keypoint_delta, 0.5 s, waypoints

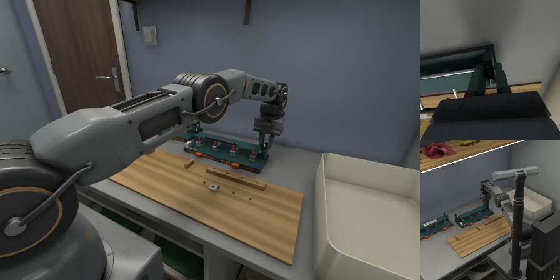R 213 300 639, 0 100 0, 86 0 -51, 22. Base. Camera 377, 0 41 91, 100 -1 0

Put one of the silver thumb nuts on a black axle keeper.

R495476496489499507513499492 B500500500
